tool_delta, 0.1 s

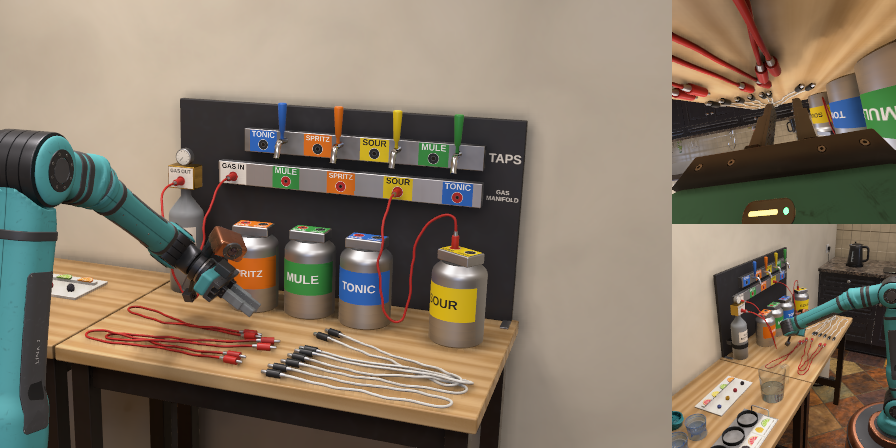R -167 646 1819, 81 54 -23, 28 0 96, 24. Camera 1493, 1 24 97, 100 -3 0

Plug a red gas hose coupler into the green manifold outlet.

R509501497500501500500
